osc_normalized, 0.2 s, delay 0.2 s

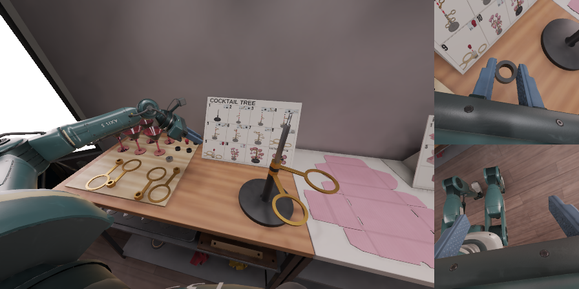R 215 -250 306, 0 0 -100, 0 -100 0, 110. L 522 316 187, 50 -55 -67, -74 -67 0, 28. Base. Head 25 34. Camera 109 38 496, 75 35 -56, 43 -90 0

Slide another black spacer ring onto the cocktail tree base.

[0.000, 0.000, 0.000, 0.000, 0.000, 0.000, -1.00, -0.032, -0.227, 0.209, 0.009, 0.002, -0.132, 1.00, 0.000, 0.000, 0.000, 0.000, 0.000]
